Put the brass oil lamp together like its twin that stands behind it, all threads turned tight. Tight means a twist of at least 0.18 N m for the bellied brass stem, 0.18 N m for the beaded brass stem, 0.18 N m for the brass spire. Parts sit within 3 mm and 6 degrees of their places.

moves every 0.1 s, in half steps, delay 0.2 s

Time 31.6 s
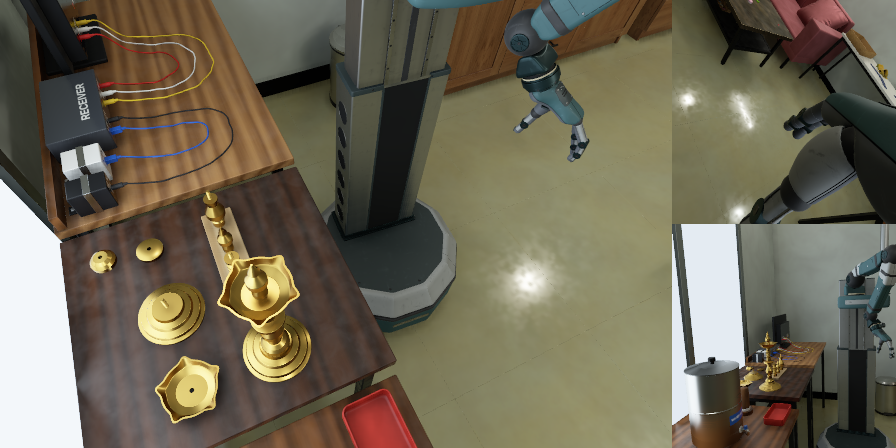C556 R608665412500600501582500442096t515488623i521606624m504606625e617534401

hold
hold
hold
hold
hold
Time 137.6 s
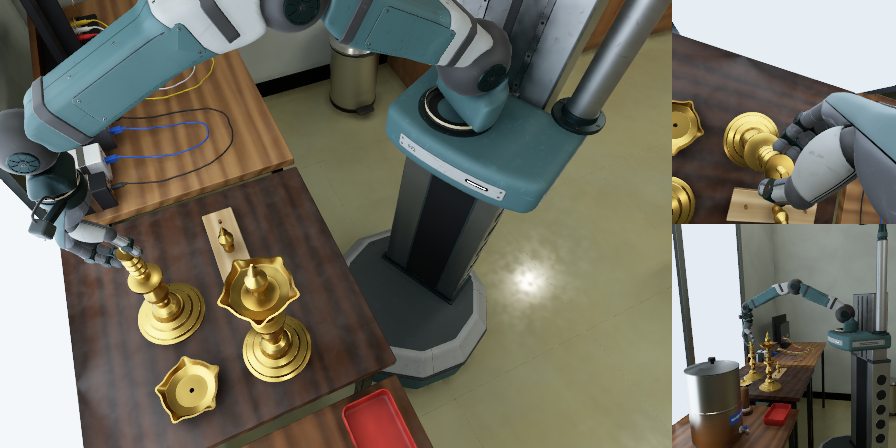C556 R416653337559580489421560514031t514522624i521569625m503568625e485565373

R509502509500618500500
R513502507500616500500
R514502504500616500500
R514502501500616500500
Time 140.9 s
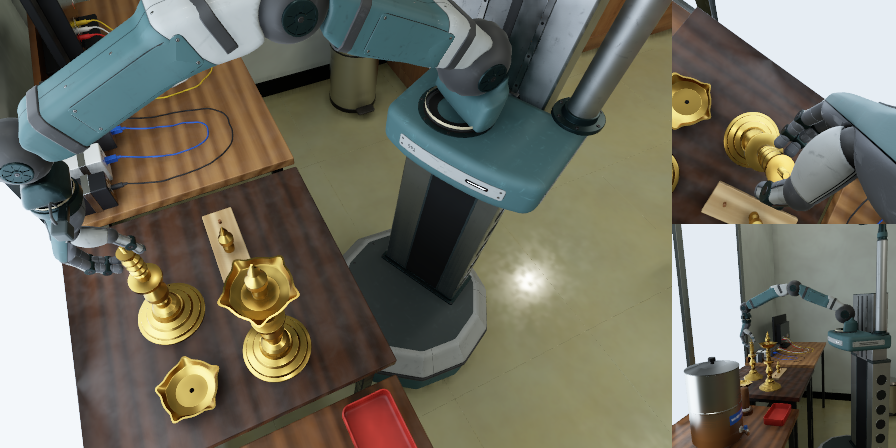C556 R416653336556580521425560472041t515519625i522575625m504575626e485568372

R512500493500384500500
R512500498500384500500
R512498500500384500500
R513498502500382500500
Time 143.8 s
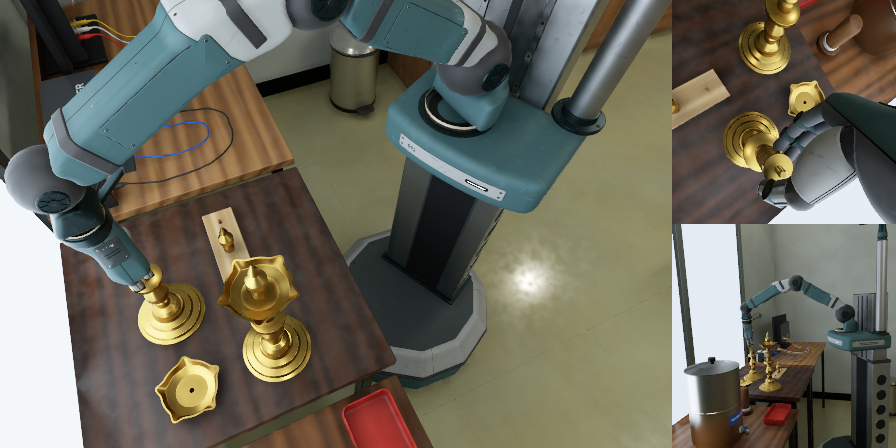C556 R417653336467580551544560433032t514522624i521570625m504568625e491562367

R488500500498616501500
R488500502499616503500t503511499
R490500506500618500500
R490500508500618500500
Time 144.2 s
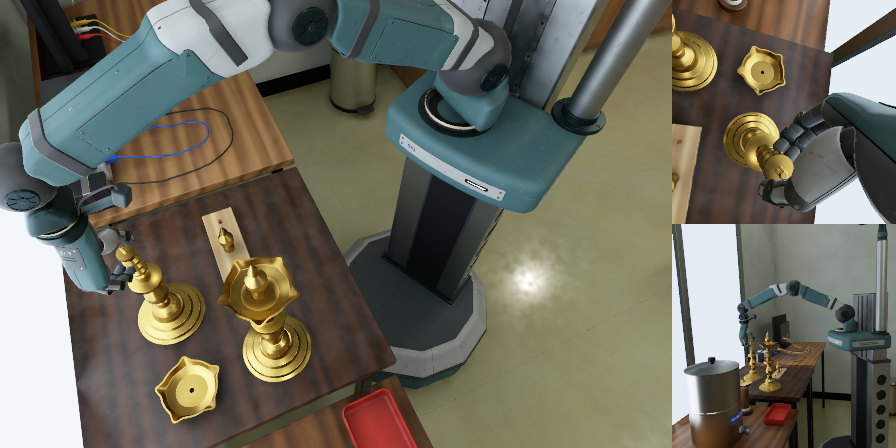C556 R417653336516580558479560423032t514522624i521569625m504567625e486568367

R491502509500616500500
R497502511500616500500
R498502513500618500500
R500502512500616500500
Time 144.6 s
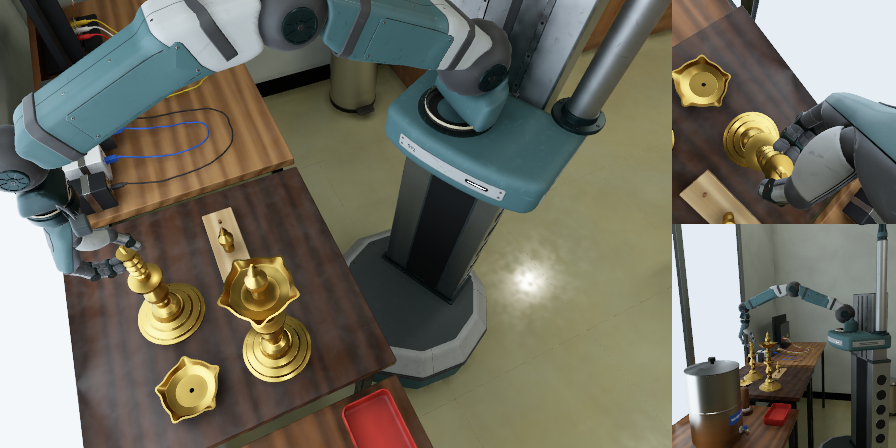C556 R416653336554580527429560465031t514522624i521569625m504567625e484569371

R504502511500616500500
R506502510500616500500
R509502509500618500500
R511502508500618500500
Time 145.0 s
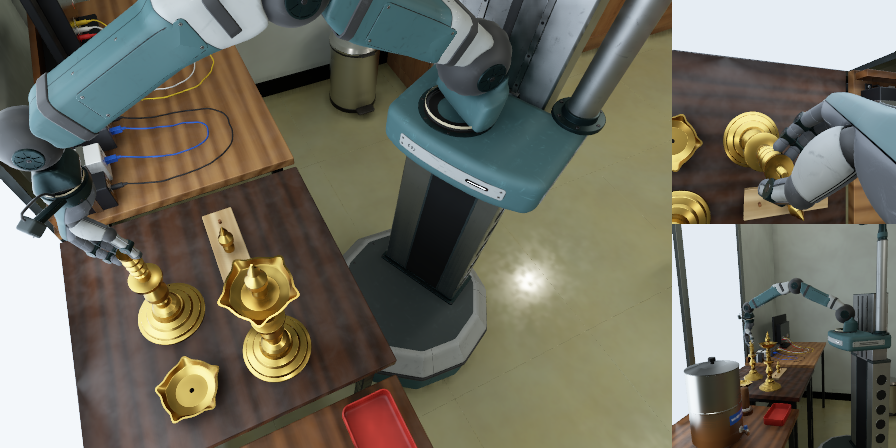C556 R416653337556580477426560530031t514522624i521569625m504568625e486563375

R512502505500616500500
R513502502500616500500t504510498i500495499
R513502499500616500500
R514502497500616500500
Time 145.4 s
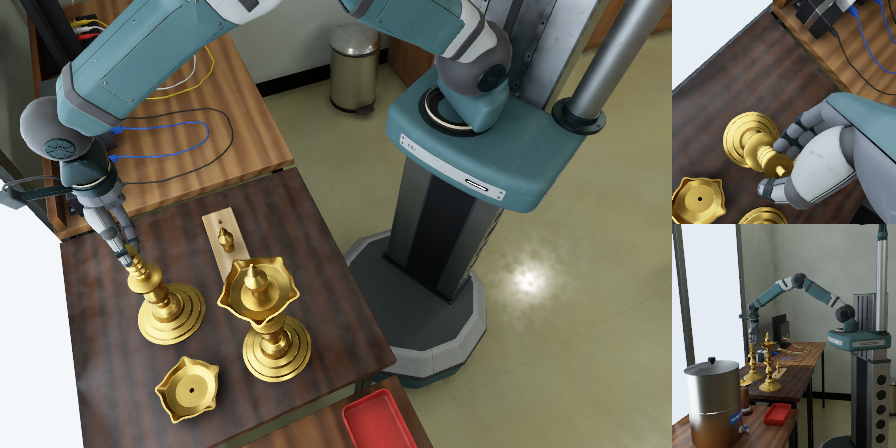C556 R416653338520580443474560575031t514523624i521569625m504568625e491556377

R513502495500618500500
R511502491500618500500
R510502492500592500500t501505499i500497500m500498500
R504502495500550500500t499500500i500499500m499500500
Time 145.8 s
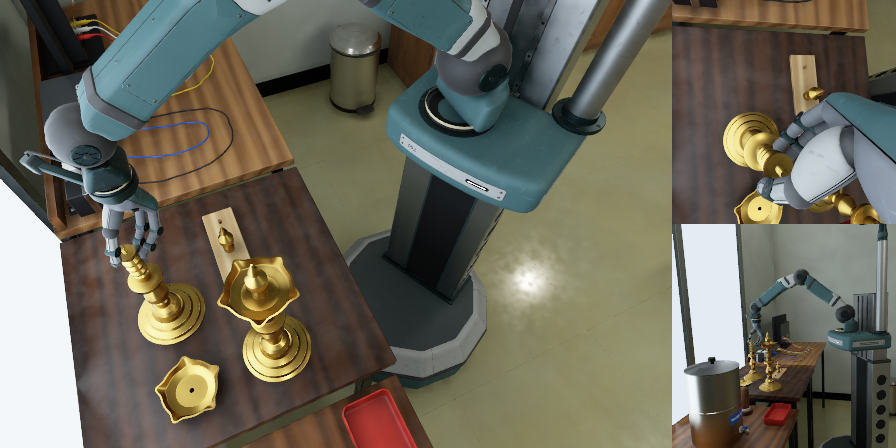C556 R417653338470580447539560570031t515523624i521569625m504568625e495552375

Rt499498500i500502500m500503500
R499502498t500496500i500504500m500505500
R499502498500500500500i500505500
hold
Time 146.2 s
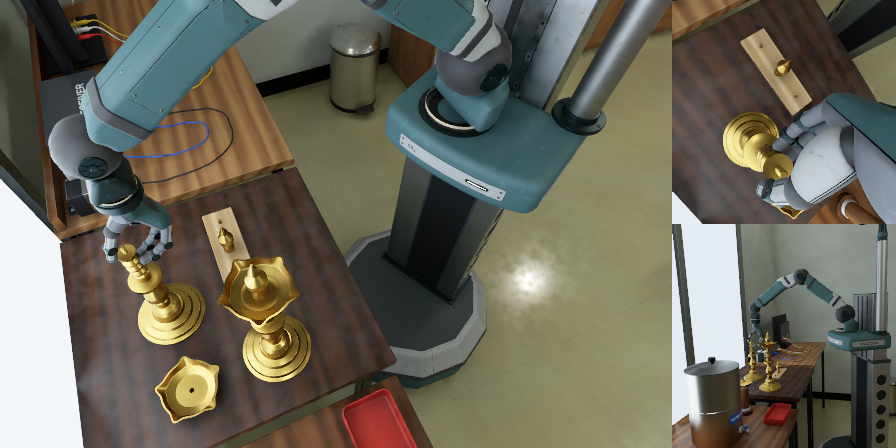C556 R417654338451580465565560547034t514521624i521570625m503568625e496551374

Ri500501500m500503500
hold
R500500500500492500500
R496500505500452500500i500501500
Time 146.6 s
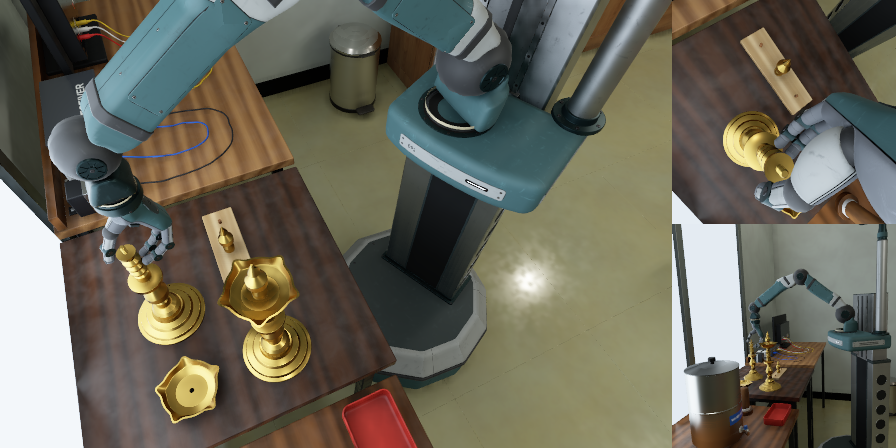C556 R417654337451580465565560547041t515518624i521575625m503573625e496552374

R490500508500410500500m501501500
R488498507500388500500
R488500502500384500500
R488500500500382500500
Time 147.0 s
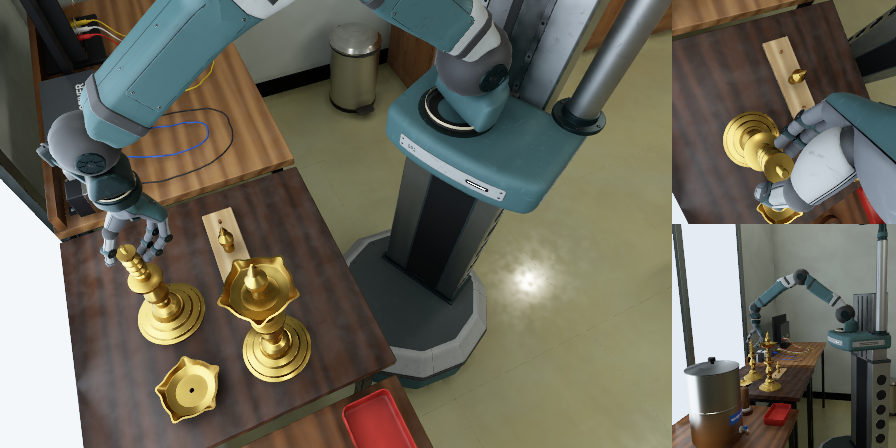C556 R417654338465580451546560565042t515518624i521575625m504575625e495552375

R487500498500382500500
R488500495500384500500
R489500492500384500500
R491500489498382501500
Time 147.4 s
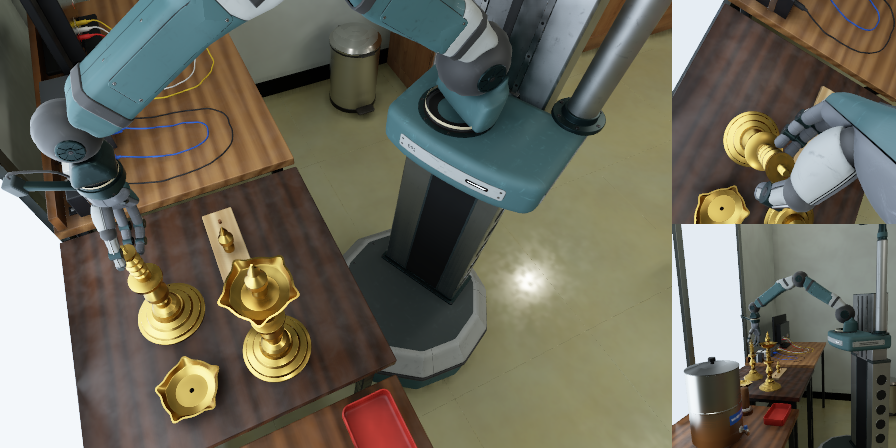C556 R416654337514580441482560578043t515518624i521575625m504576625e492555376

R493500488498382501500
R498500488500384500500
R499500487500384500500
R502500487500382500500
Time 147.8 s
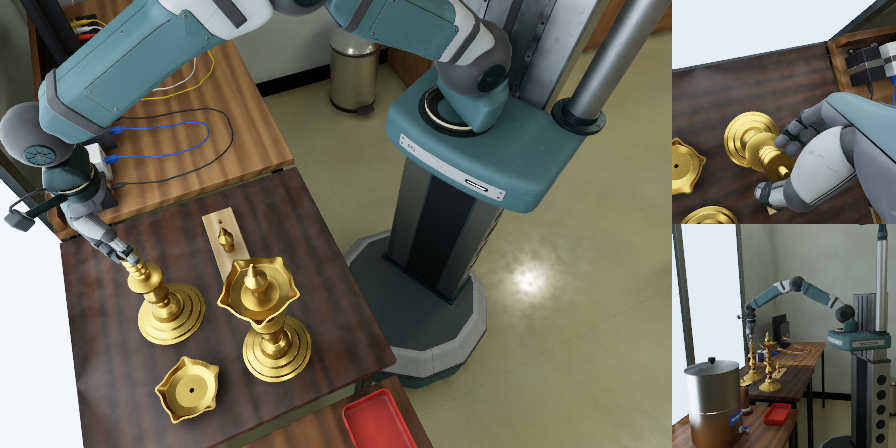C556 R416654337553580472430560538043t515518624i521575625m504576625e487562375

R505500488500382500500
R508500489498384501500
R509500491500384500500
R510500494500384500500
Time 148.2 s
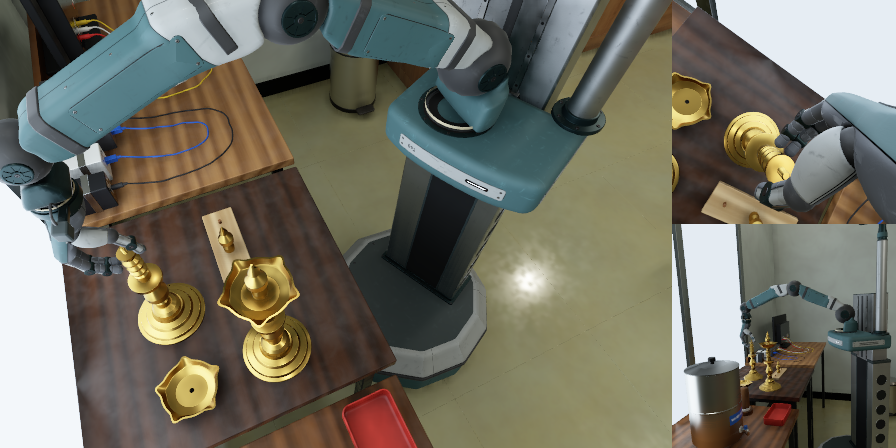C556 R416654336557580521425560472043t515518624i521575625m504576625e484568371

R511500496500384500500
R512500498500384500500
R513498499500382500500
R514500504500382500500
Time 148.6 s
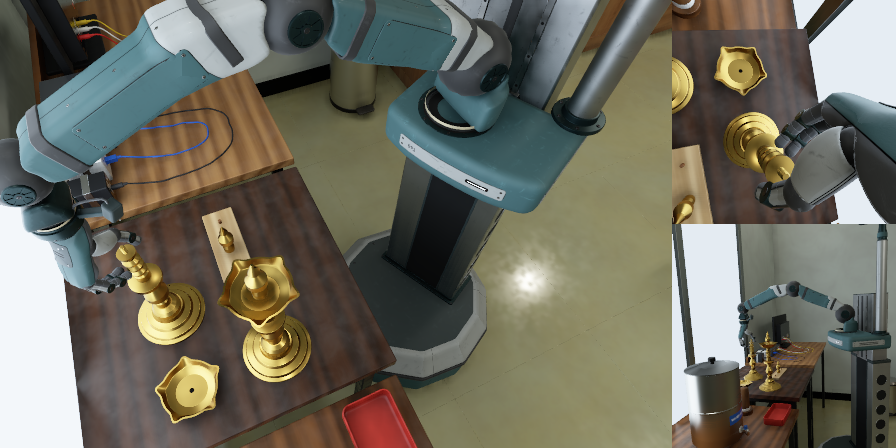C556 R417654336522580556471560426043t515518624i521575625m504576625e486568368

R513498507500384500500
R511500508500384500500
R508500510500384500500
R505500513502384499500
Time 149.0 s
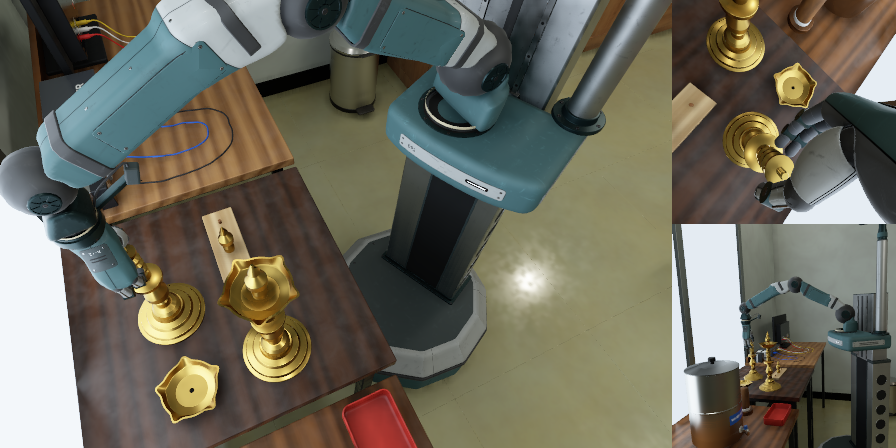C556 R418654336472580553537560429043t515518624i521575625m504576625e491562367

R503500514502382499500t500501500
R501500513500382500500t500505500i500498500m500499500
R500500512500390500500i500496500m500496500
R498500505500430500500t500505500i500496500m500495500
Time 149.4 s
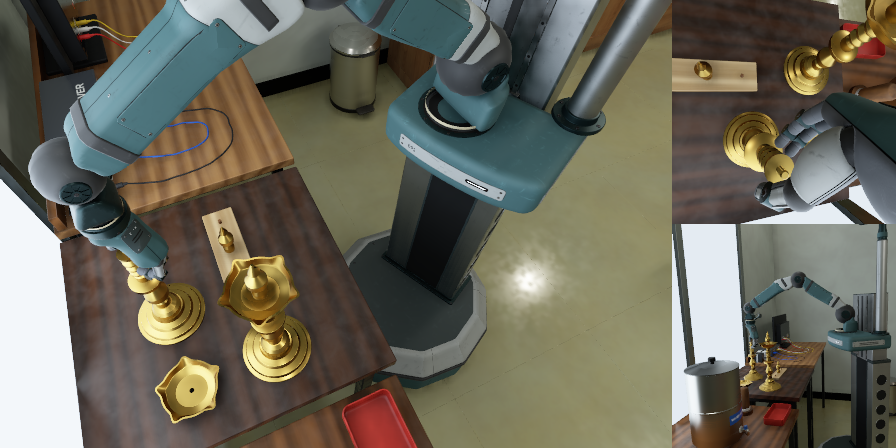C556 R418654337441580514577560481043t515518624i521575625m504576625e495555370

Rt500499500i500496500m500495500
Ri500496500m500495500
R500500500i500501500m500495500
R500498500500500500500m500495500
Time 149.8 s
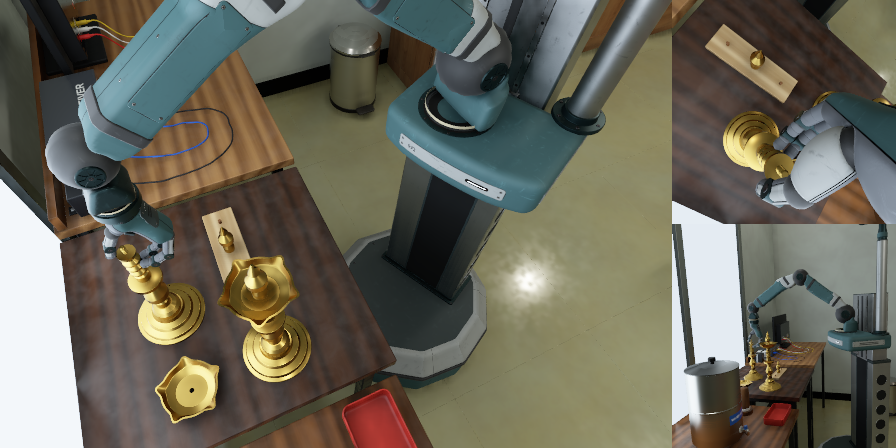C556 R417654337442580483576560522035t516521625i521571625m504571625e496552372

Rt500504500i500498500m500500499
Rt500508499i499495500m500499499
R500500500500508500500t500510498i499493499m500498499
R500500496500548500500t500507499i500495499
R501502490500590500500t501507499i500494499m500496500
